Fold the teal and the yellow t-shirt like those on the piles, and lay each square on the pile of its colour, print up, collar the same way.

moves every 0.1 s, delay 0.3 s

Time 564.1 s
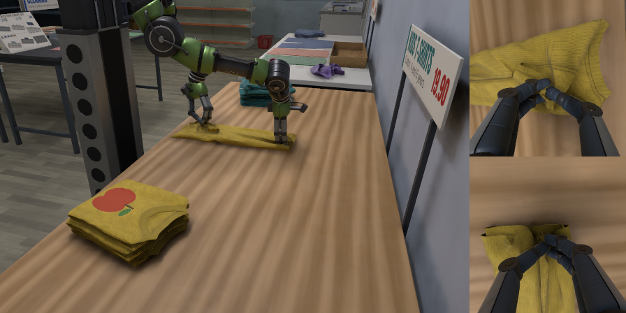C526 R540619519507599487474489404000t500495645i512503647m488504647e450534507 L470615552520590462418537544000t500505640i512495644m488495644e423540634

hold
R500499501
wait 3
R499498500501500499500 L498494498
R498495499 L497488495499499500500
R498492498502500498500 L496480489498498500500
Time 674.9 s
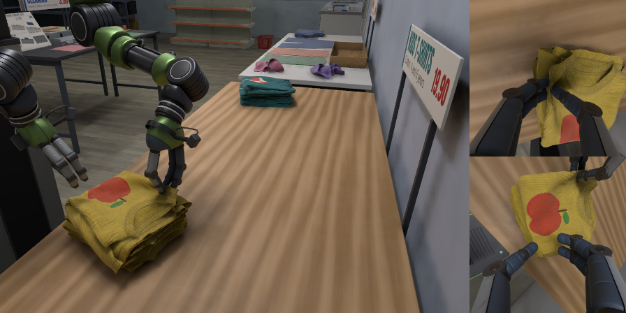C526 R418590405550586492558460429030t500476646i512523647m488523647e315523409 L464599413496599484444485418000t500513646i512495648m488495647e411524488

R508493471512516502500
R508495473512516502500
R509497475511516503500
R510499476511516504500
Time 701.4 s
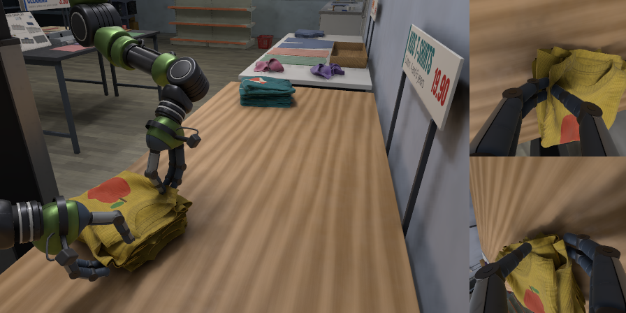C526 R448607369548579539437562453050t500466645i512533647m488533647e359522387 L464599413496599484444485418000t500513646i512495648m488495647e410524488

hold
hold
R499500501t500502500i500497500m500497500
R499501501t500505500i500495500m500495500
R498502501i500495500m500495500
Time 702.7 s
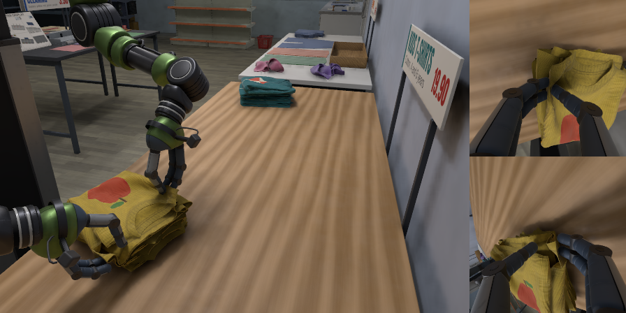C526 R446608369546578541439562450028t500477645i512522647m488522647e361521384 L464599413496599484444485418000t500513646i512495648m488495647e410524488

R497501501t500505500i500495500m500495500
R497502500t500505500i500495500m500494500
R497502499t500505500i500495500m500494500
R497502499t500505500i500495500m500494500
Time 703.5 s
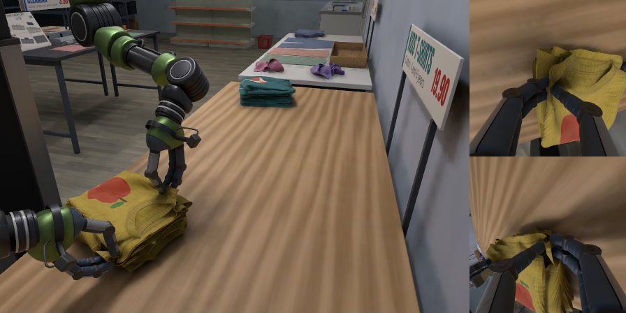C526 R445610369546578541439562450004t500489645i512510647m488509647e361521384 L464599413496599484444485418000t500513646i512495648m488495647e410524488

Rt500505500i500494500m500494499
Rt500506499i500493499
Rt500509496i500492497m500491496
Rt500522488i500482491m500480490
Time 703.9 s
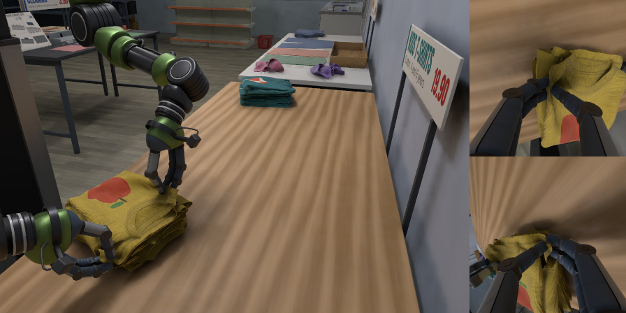C526 R444610368546578541439562450000t500492647i512506648m488505648e361521383 L464599413496599484444485418000t500513646i512495648m488495647e410524488

Rt500532478i500474484m500471483
Rt500534475i500472482m500470481
Ri500473483m500471482
Rt500532477
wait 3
R500498500499499500500
R501496499497499501500
R503494498495498501500
R504493498494497502500
R505492498493497503500
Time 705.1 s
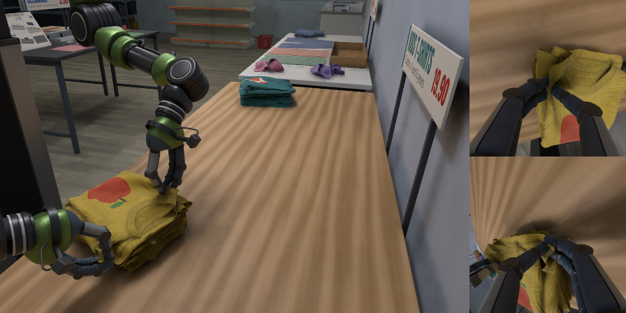C526 R444610368546579541439561449000t500495645i512503646m488503647e361521383 L464599413496599484444485418000t500513646i512495648m488495647e410524488

R505492499492496503500
R505492501492496504500
R506492502491496504500
R506492504491496504500
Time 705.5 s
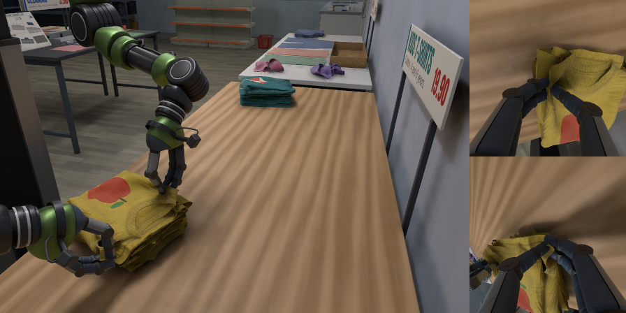C526 R446608367542583536440556443000t500495645i512503646m488503647e360522386 L464599413496599484444485418000t500513646i512495648m488495647e410524488

R506493506491496505500
R505494507492497505500
R506494507492497505500
R506495507492497505500
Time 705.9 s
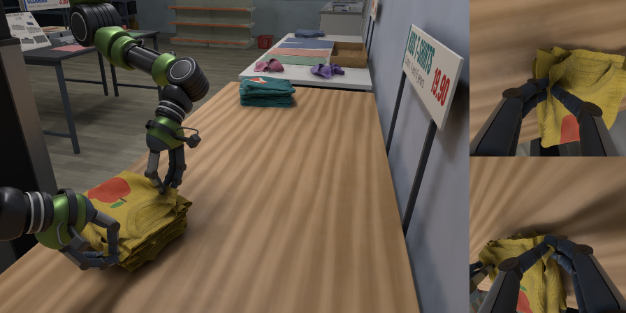C526 R447606368537588529440547435000t500495645i512503646m488503647e359523389 L464599413496599484444485418000t500513646i512495648m488495647e410524488

R506495508492497504500
R504496507494497504500
R503497506495498503500
hold
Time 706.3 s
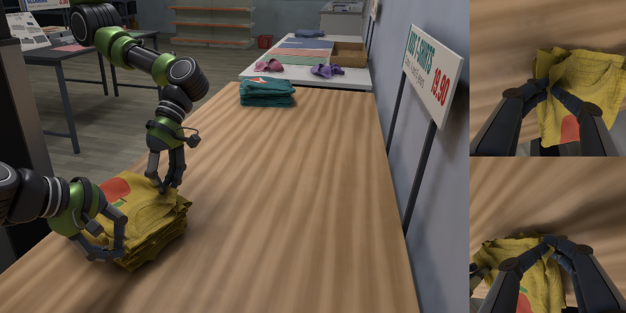C526 R449604370531593522440537429000t500495645i512503646m488503647e358523391 L464599413496599484444485418000t500513646i512495648m488495647e410524488

hold
hold
R499499501
hold
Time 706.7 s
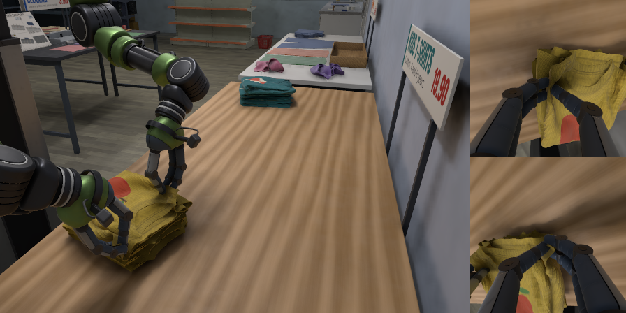C526 R450604371528594519440532427000t500495645i512503646m488503647e358523392 L464599413496599484444485418000t500513646i512495648m488495647e410524488

hold
R501498502499500501500 L500499501
R502497503498499501500 L500498502499500501500
R503496505496498502500 L501497504
R504496507495498503500 L502497505
R505496509494498504500 L502497505499500501500
R506496509494498504500i500475485 L502496505498500501500
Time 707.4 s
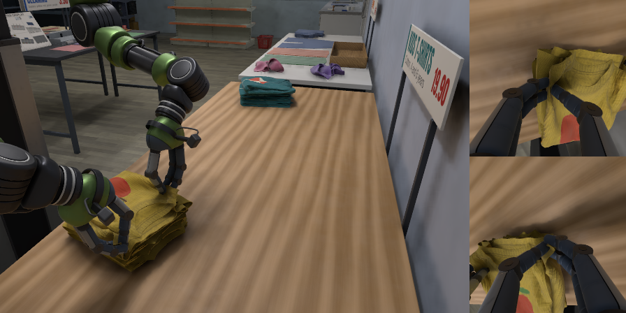C526 R451603371527595518440531426000t500495645i512503646m488503647e358523393 L464599413496599484445484418000t500513646i512495648m488495647e410524488

R506497510494497504500 L503496506
R505498509494497504500 L503496506
R505498510494497504500 L503497506499500500500
R505499510494497504500 L502497505499500501500
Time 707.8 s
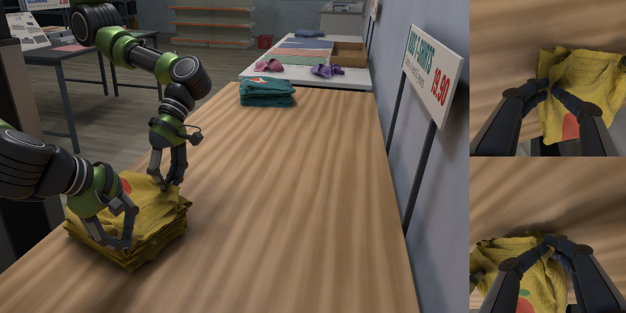C526 R452603374523597512441523423000t500495645i512503646m488503647e359523394 L465598415495598482445483419000t500513646i512495648m488495647e410525489

R505500510495497504500 L502496505498500501500
R504501509495498504500 L502496505
R503501508496498504500 L502497505
R502501507497498503500 L501498504
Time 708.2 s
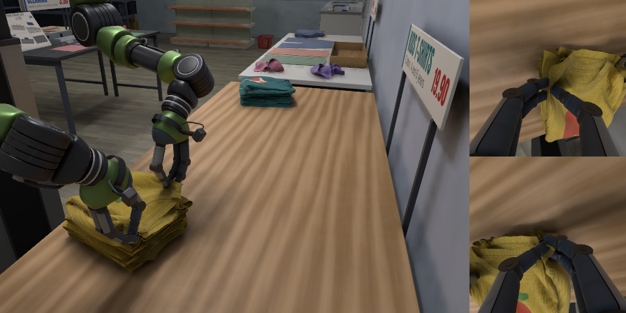C526 R454602377518598506443515419000t500495645i512502646m488503647e360523395 L466597417494598481445481419000t500513646i512495648m488495647e410525490

hold
L500498501
hold
hold
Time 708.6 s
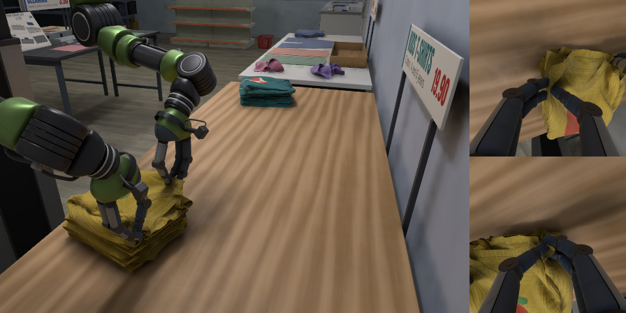C526 R455603379514599502445510417000t500495645i512502646m488503647e362523395 L467596418494598480445480419000t500513646i512495648m488495647e410525490

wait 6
R501499502t500528481i500479487m500475485
R501499503t500512491i500493494m500491493
R502499504501500499500t500492499i500511499m500510498
R501498504502500499500t500484501i500517501m500517500
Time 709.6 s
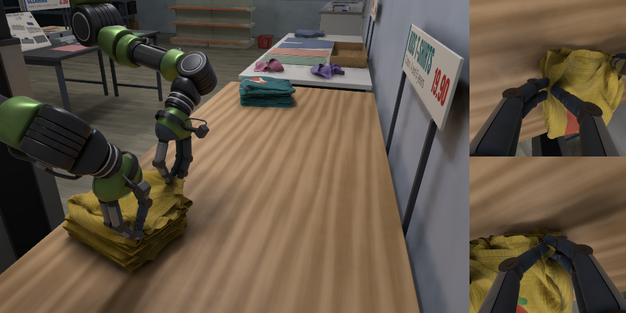C526 R455603379513599502445509417000t500495645i512502646m488503647e362523395 L467596418494598480445480419000t500513646i512495648m488495647e410525490

R501498503503500499500t500482502i500519502m500518501
R501498503504500498500t500488502i500512502m500512501
R501498502505500498500t500496500i500504500m500504500
R501498503506500497500
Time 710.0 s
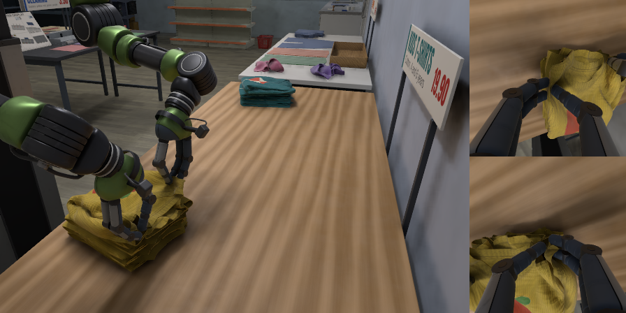C526 R456602380514599504445511417018t500482645i512517646m488517646e363523395 L467596418494598480445480419000t500513646i512495648m488495647e410525490

R501498503507499497500t500503499i500498499m500498499
R502498504509499496500t500506498i500495499m500495499
R502497504510499495500t500510497i500492498m500492498
R502497505511500495500t500510497i500492498m500492498
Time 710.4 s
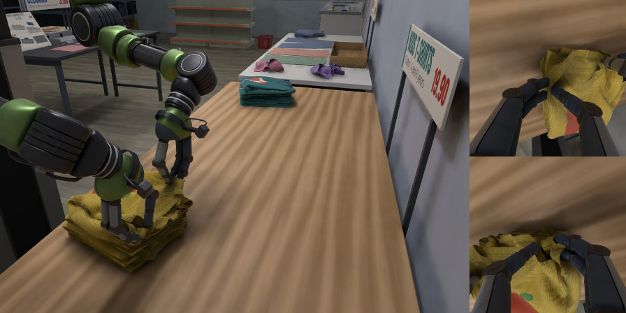C526 R457602381517598510445518418025t500479645i512520646m488521646e363522394 L467596418494598480445480419000t500513646i512495648m488495647e410525490

R502497505510500495500t500506499i500495499m500495499
R503498505508500496500t500501500i500499500m500498500
R503499506506499498500t500490503i500508502m500507502
R503499506505499498500t500490503i500508502m500509502
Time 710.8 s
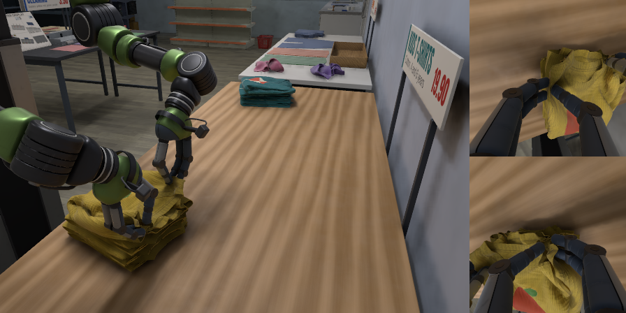C526 R458601383522595522447530421007t500489642i512512644m488513644e364522393 L467596418494598480445480419000t500513646i512495648m488495647e410525490

R502500507m500509503
R501500506m500506502
R500498506500499499500
R499496505499498499500
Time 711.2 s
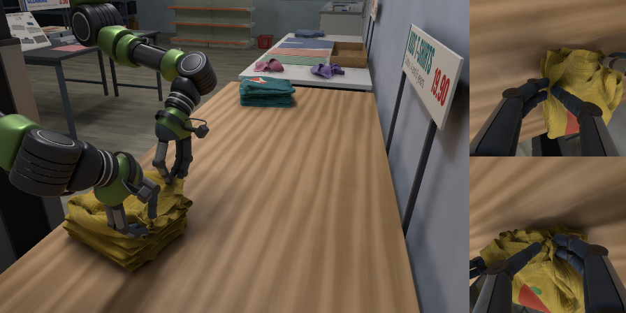C526 R459601385524593528449536422023t500480645i512519646m488520647e366521392 L467596418494598480445480419000t500513646i512495648m488495647e410525490

R498494505497496499500m500501500
R497491505495494499500m500500499
R496489505493493499500m500499499
R494488505492493499500m500498499
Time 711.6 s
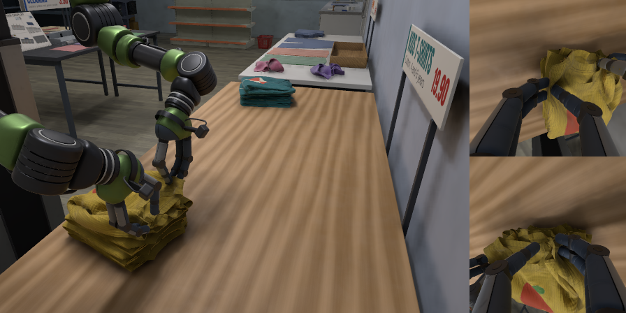C526 R459600386524593528450536421025t500479645i512520646m488523648e365522392 L467596418494598480445480419000t500513646i512495648m488495647e410525490

R491487504491492500500m500497500
R488485505489492501500
R486484505488491503500
R486483505487491503500
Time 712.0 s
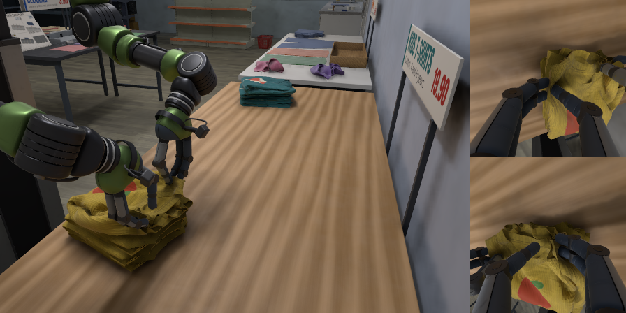C526 R458597388523595521457530414025t500479645i512520646m488522647e362523395 L467596418494598480445480419000t500513646i512495648m488495647e410525490

R489488503490493503500
hold
hold
hold
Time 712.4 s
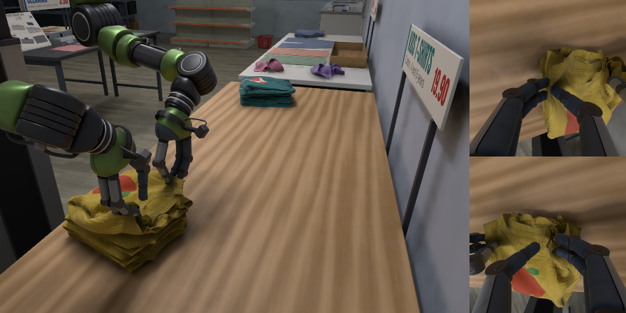C526 R454592389519598510466516408024t500479645i512520646m488520647e358524398 L467596418494598480445480419000t500513646i512495648m488495647e410525490

hold
hold
R499499501
hold
R500501500501501500500 L500499502499500501500
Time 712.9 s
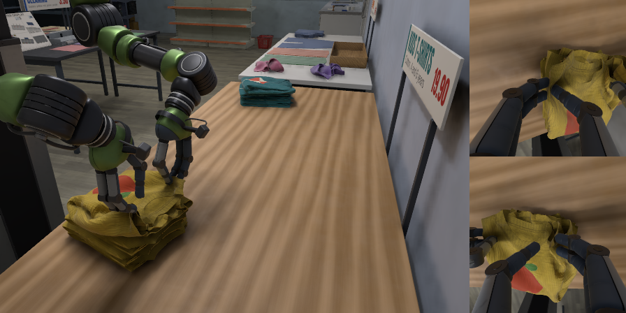C526 R453591389518598509467514407024t500479645i512520646m488520647e358524398 L467596418494598480445480419000t500513646i512495648m488495647e410525490

R502503499502502500500
R503505498502504500500 L502498504
R503506498502504500500 L502497505499500501500
R502507498502505500500 L503496507
R503506498503504500500 L503496507498500501500
R503506498503504500500 L503496507
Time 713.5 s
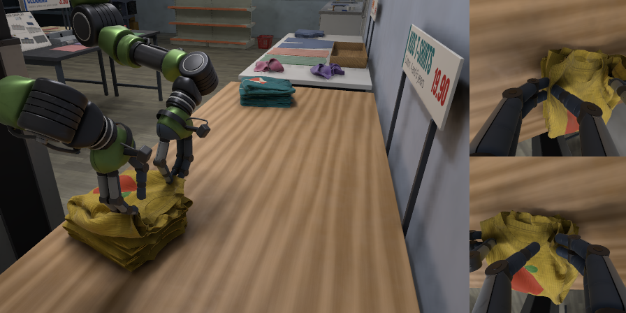C526 R454593388518598510464516408024t500479645i512520646m488520647e359524397 L468596419493598479445479419000t500513646i512495648m488495647e411525490

R504505497503504500500 L503496506
R503506497502505501500 L502497505499500500500
R503507497503505501500 L501498504
R503507496503505502500
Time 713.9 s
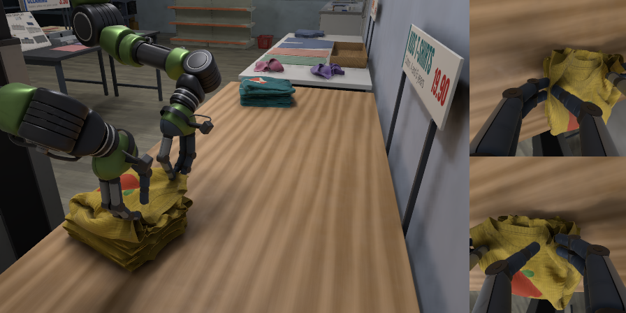C526 R455595387518598513459519411024t500479645i512520646m488520647e360523397 L469595421492597477445477420000t500513646i512495648m488495647e411525491

R503507496503504502500
R503506495502503502500
R503505494502503501500
R504504494 L500499500
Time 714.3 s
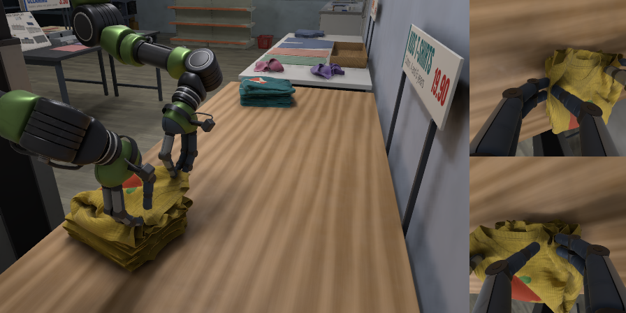C526 R457598386517597515454521414024t500479645i512520646m488520647e363523395 L469594422492597477445476420000t500513646i512495648m488495647e411525491

R505502493
R507501493
R507500492499500501500 L499499501
R507500492
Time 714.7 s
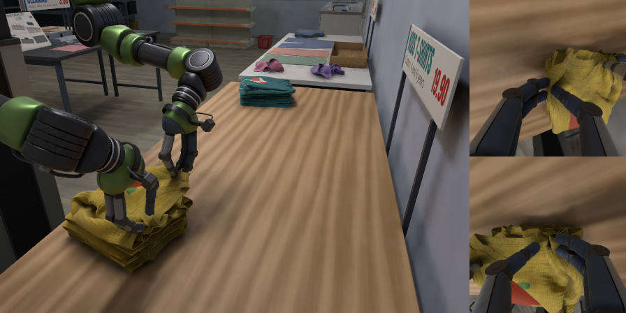C526 R458599384516597516452522415024t500479645i512520646m488520647e365522394 L470594422492597477445476420000t500513646i512495648m488495647e411525491

R507500492498500501500
R507499493
R506499494
R506498494499500501500
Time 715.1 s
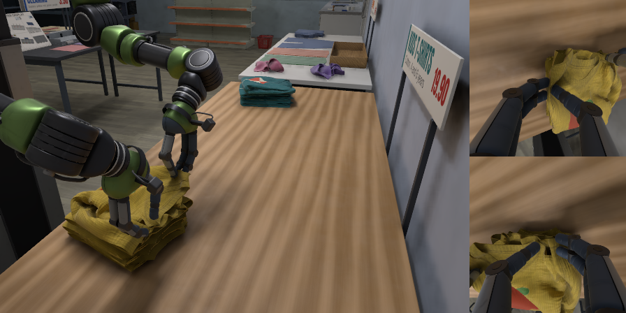C526 R461600381515598515451521415024t500479645i512520646m488520647e369520392 L470594422492597477445476420000t500513646i512495648m488495647e411525491

R504498495499500501500
hold
R501498499499500500500
hold
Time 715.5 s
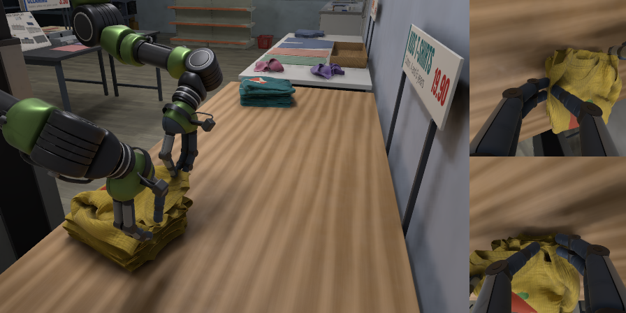C526 R463600379514598514451520415024t500479645i512520646m488520647e372519390 L470594422492597477445476420000t500513646i512495648m488495647e411525491

hold
hold
hold
hold
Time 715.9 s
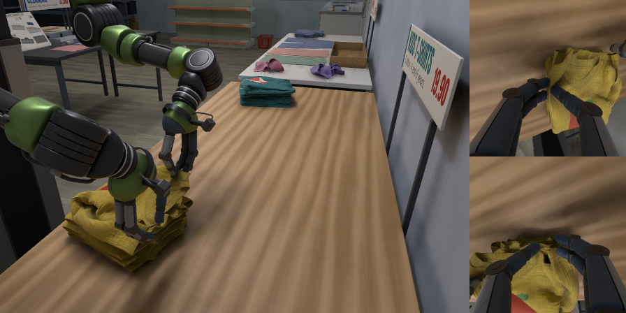C526 R463599379514598513451519415024t500479645i512520646m488520647e372519390 L470594422492597477445476420000t500513646i512495648m488495647e411525491

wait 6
Rm500499500
R500497500t500501500i500499500m500498499
R500494499t500507498i500495499m500494498
R500490498t500502500i500499500m500498500
R499487499500501500500t500507498i500495499m500494499
R496486502500500500500t500498501i500501501m500502501
R494487505t500497501i500501501
R491491509499498500500m500503501
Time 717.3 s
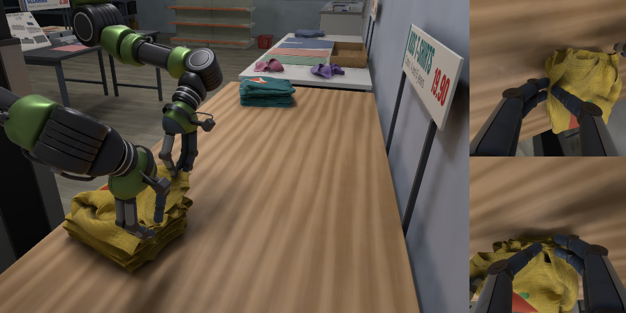C526 R464597379514598513451519415017t500483644i512517646m488516646e372519390 L470594422492597477445476420000t500513646i512495648m488495647e411525491

R489494512498497500500
R489496513497496499500
R488498513497495499500
R488499513497495499500
